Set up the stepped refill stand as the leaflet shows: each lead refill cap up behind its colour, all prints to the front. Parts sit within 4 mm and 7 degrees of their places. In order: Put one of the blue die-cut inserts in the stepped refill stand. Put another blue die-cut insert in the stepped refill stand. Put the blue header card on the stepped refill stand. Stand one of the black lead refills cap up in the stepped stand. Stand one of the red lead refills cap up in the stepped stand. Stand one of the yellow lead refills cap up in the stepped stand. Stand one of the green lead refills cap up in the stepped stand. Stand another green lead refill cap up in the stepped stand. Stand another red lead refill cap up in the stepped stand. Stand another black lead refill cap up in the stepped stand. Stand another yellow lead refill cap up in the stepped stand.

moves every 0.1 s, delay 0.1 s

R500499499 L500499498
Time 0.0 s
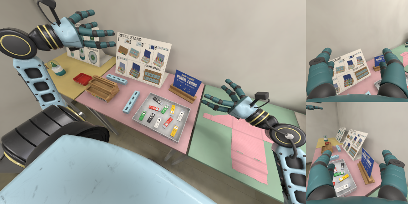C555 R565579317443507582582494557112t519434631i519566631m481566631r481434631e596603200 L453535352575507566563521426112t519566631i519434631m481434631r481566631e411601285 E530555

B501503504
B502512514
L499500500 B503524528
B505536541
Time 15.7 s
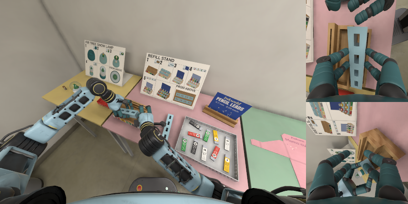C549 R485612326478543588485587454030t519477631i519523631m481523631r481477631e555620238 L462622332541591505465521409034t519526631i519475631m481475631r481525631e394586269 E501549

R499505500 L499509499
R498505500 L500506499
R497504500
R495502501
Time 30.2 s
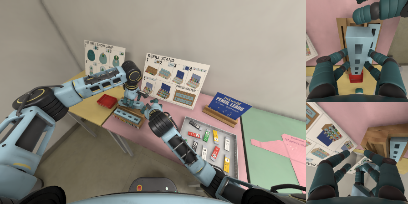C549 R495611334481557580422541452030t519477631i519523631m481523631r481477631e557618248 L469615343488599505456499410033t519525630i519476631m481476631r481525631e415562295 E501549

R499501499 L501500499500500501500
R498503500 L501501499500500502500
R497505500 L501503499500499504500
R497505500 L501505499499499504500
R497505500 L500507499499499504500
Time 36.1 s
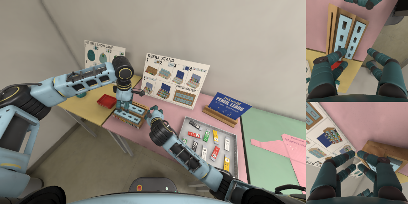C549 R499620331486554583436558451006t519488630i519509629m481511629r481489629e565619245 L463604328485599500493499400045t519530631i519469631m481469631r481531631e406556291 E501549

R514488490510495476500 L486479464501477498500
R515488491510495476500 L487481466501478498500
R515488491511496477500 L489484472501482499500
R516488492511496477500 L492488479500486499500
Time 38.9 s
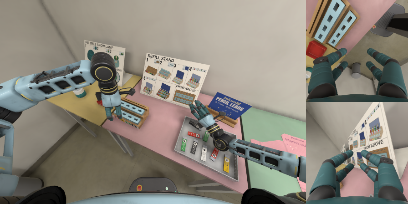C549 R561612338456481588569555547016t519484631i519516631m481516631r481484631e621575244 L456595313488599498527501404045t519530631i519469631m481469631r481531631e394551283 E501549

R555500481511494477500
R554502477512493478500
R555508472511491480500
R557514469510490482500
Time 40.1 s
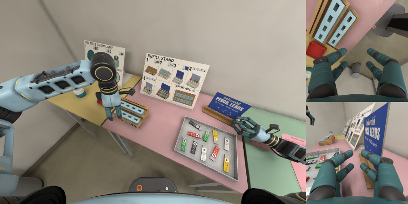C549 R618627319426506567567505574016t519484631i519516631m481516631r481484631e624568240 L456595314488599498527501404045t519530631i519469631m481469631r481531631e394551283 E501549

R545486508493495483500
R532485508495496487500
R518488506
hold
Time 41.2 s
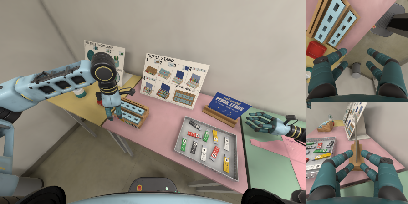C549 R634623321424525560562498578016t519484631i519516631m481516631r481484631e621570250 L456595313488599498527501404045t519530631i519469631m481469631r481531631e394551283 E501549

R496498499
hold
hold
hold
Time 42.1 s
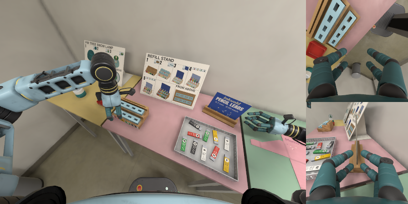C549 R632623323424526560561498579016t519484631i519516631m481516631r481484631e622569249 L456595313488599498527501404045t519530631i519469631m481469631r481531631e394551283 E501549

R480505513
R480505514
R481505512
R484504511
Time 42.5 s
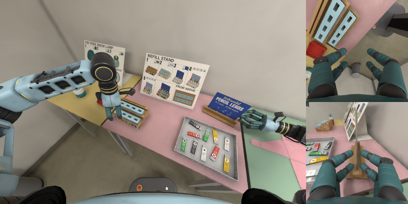C549 R626625327424526559561497579016t519484631i519516631m481516631r481484631e622568250 L456595313488599498527501404045t519530631i519469631m481469631r481531631e394551283 E501549

R488503507
R492501504
R495500502
hold
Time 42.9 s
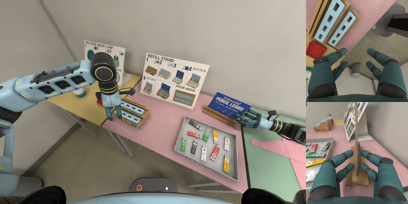C549 R623626330424526559561497579016t519484631i519516631m481516631r481484631e622568250 L456595313488599498527501404045t519530631i519469631m481469631r481531631e394551283 E501549

hold
Rt500505500i500496500m500495500r500504500
hold
Rt500505500i500496500m500495500r500504500
Rt500505500i500496500m500495500r500504500
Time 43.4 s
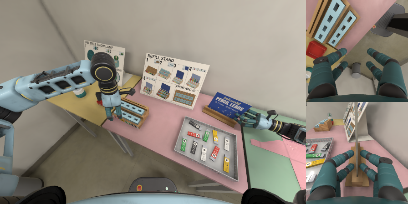C549 R623626330424526559561497579010t519487631i519514631m481513631r481486631e622568250 L456595313488599498527501404045t519530631i519469631m481469631r481531631e394551283 E501549

Rt500505500i500496500m500495500r500504500
Rt500505500i500496500m500495500r500504500
Rt500504500i500496500m500497500r500504500
Rt500500499i500501500m500500499r500504500
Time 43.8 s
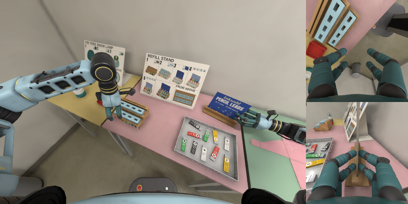C549 R623626330424526559561497579001t519493631i519510631m481509632r481491631e622568250 L456595313488599498527501404045t519530631i519469631m481469631r481531631e394551283 E501549

Rt500502499i500498499m500497498r500501499
Rt500506498i500492497m500490496r500506497
Rt500510496i500486494m500484493r500512494
Rt500511495i500483492m500482492r500515493
hold
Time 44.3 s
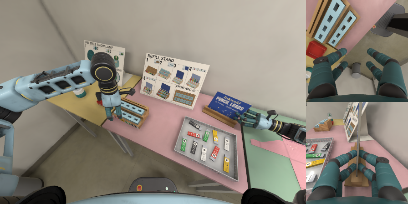C549 R623626330424526559561497579000t519494631i519509631m481507631r481492631e622568250 L456595313488599498527501404045t519530631i519469631m481469631r481531631e394551283 E501549

hold
R499496499501500501500
R499492499502500502500r500515493e500498504
R499484499503500503500e502493501
R499476498503500503500
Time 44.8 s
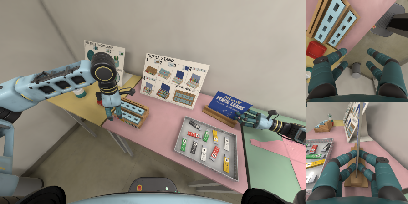C549 R623625330424525559561497579000t519495631i519508631m481506631r481492631e622568251 L456595313488599498527501404045t519530631i519469631m481469631r481531631e394551283 E501549

R498469495502501503500
R496467491502502502500
R490473482503504502500
R483481473504507503500
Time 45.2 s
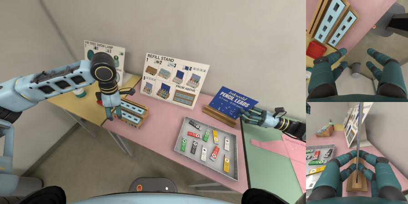C549 R622616329424521561562497578000t519495631i519508631m481506631r481492631e624562246 L456595313488599498527501404045t519530631i519469631m481469631r481531631e394551283 E501549

R471488465506509504500
R460491461507510505500
R448491464509510506500
R439490470509510508500
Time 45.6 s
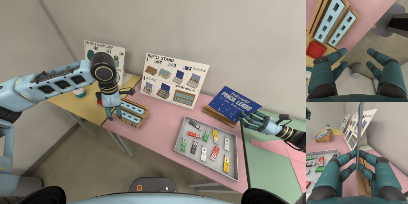C549 R613612319430514570570495571000t519495631i519508631m481506631r481492631e626554231 L456595314488599498527501404045t519530631i519469631m481469631r481531631e394551283 E501549

R432489480509509510500
R428488488509508511500
R427490498508507511500
R426492505506507511500
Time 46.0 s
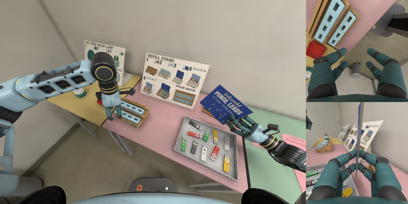C549 R593608313437500578577496563000t519495631i519508631m481506631r481492631e626549222 L456595314488599498527501404045t519530631i519469631m481469631r481531631e394551283 E501549

R426496513504505510500
R427500518501503509500
R428504523499501506500
R430505526498498504500
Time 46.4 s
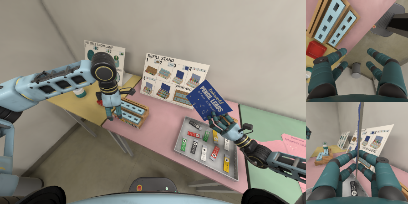C549 R570607318442490581581502558000t519495631i519508631m481506631r481492631e627554228 L457595314488599498527501404045t519530631i519469631m481469631r481531631e394551283 E501549

R430505528497495502500e493523553
R430503528497492501500e488521556
R430501529497490500500
R430498529497489499500
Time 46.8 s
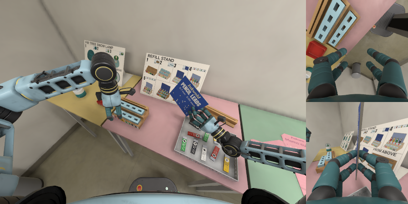C549 R548608327438490578578506562000t519495631i519508631m481506631r481492631e625561244 L456595314488599498527501404045t519530631i519469631m481469631r481531631e394551283 E501549

R430496528497488498500
R430493527498487497500
R430492525498486495500e471508550
R429492523498485494500e468504550
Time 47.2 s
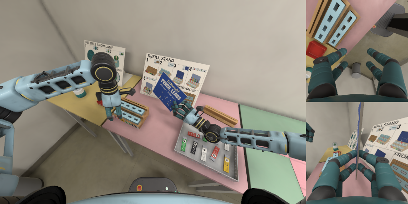C549 R526607336428493569569506572000t519495631i519508631m481506631r481492631e618567260 L457595313488599498527501404045t519530631i519469631m481469631r481531631e394551283 E501549

R428493521497485492500e465500549
R428495518497485489500
R429496515498485487500
R433498512499486485500
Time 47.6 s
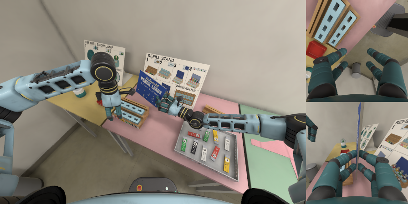C549 R503605342418501557557503582000t519495631i519508631m481506631r481492631e608567275 L457595313488599498527501404045t519530631i519469631m481469631r481531631e394551283 E501549

R446498509499489487500
R460499506499492489500
R477499503500495493500
hold
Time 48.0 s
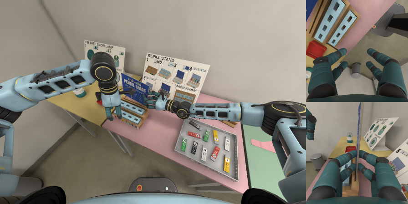C549 R487606345412514546546497589000t519495631i519508631m481506631r481492631e597566286 L457595313488599498527501404045t519530631i519469631m481469631r481531631e394551283 E501549

hold
hold
hold
hold
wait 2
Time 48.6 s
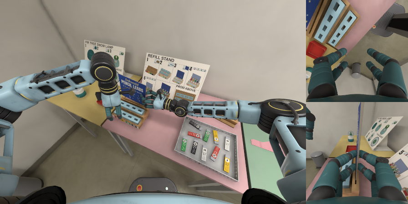C549 R485606345412515545544495589000t519495631i519508631m481506631r481492631e595565287 L457595313488599498527501404045t519530631i519469631m481469631r481531631e394551283 E501549

R500500498
Rm500485493r500516492
hold
R501499498
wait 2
R500499498
hold
R499500498
R499502498499500499500
R499504498499500497500
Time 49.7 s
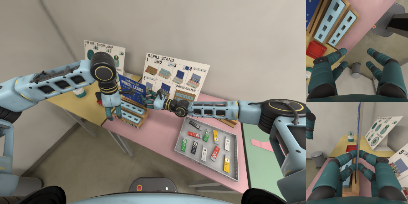C549 R485606345412515545544495589000t519495631i519508631m481507631r481493631e595565287 L457595313488599498527501404045t519530631i519469631m481469631r481531631e394551283 E501549

R499505497
R499505497
R500506498
R500506498500500499500e497499502
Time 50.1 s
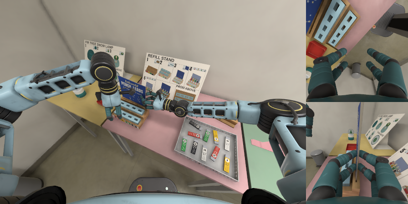C549 R485608345412518544544495590000t519495631i519508631m481507631r481493631e595566287 L457595313488599498527501404045t519530631i519469631m481469631r481531631e394551283 E501549

R500505499
R500503499
R500502499
hold
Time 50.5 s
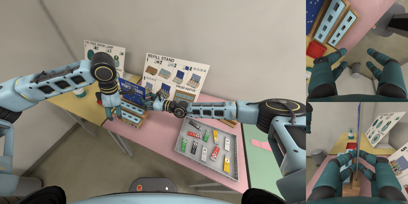C549 R485610345412519544544495590000t519495631i519508631m481507631r481493631e594566288 L457595313488599498527501404045t519530631i519469631m481469631r481531631e394551283 E501549

hold
hold
R501500497
R502500497
R503500496
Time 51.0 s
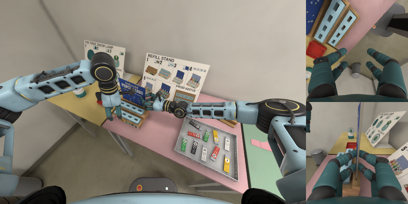C549 R485610345412519544544495590000t519495631i519508631m481507631r481493631e594566288 L457595313488599498527501404045t519530631i519469631m481469631r481531631e394551283 E501549

R503500497
R502502497500500499500
R500504498499500498500
R499506499498500497500
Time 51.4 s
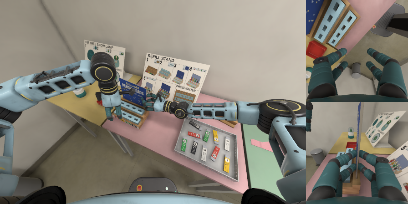C549 R486611344413519544544495590000t519495631i519508631m481507631r481493631e595566287 L457595313488599498527501404045t519530631i519469631m481469631r481531631e394551283 E501549

R498507500498500497500
R497508500498500496500
R497509500
R497508499499500497500
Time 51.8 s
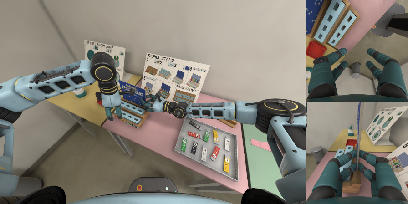C549 R485613345413523544544495590000t519495631i519508631m481507631r481493630e594566288 L457595313488599498527501404045t519530631i519469631m481469631r481531631e394551283 E501549

R498507499
R499505499
hold
R500501499
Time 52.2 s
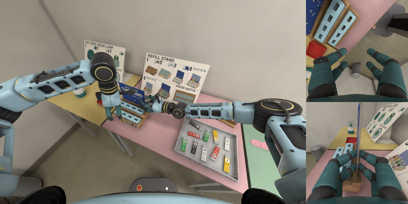C549 R484616345414525544544495590000t519495631i519508631m481507631r481493630e592567289 L457595313488599498527501404045t519530631i519469631m481469631r481531631e394551283 E501549

hold
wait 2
Rt500507497i500487494m500488494r500512494
Rt500502499i500496498m500496498r500504498
R501500498t500499500i500501500m500501500r500499500
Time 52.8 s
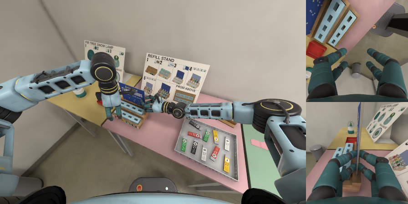C549 R484616345414525544544495590000t519494631i519509631m481507631r481492631e592567289 L457595313488599498527501404045t519530631i519469631m481469631r481531631e394551283 E501549

Rt500497500i500503500m500503500r500497500
Rt500495500i500505500m500505500r500495500
Rt500490500i500509500m500510500r500491500
R500499498t500492500i500506500m500507500r500494500
Rt500495500i500502500
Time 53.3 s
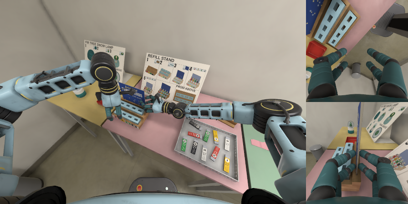C549 R485616345414525544544495590009t519489631i519514631m481512632r481487631e592567289 L457595313488599498527501404045t519530631i519469631m481469631r481531631e394551283 E501549

hold
hold
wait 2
R500499498
R504498496
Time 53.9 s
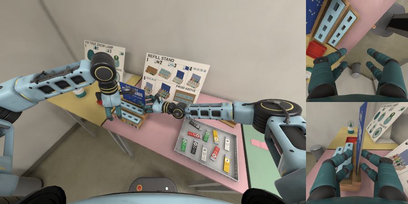C549 R485616345414525544544495590016t519484631i519516631m481516632r481484631e592567289 L457595313488599498527501404045t519530631i519469631m481469631r481531631e394551283 E501549

R509496494
R516494491
R522491489499500499500
R527486493497500496500
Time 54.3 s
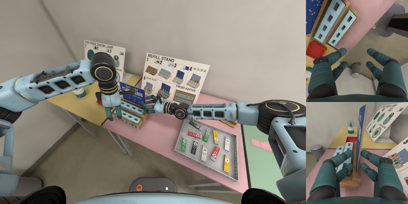C549 R488615343414526544544495590016t519484631i519516631m481516632r481484631e595566287 L457595313488599498527501404045t519530631i519469631m481469631r481531631e394551283 E501549

R528480499495500493500e522483487
R527474507493499490500e522499482
R526469512492499489500e519502483
R529466513492498490500e517501484
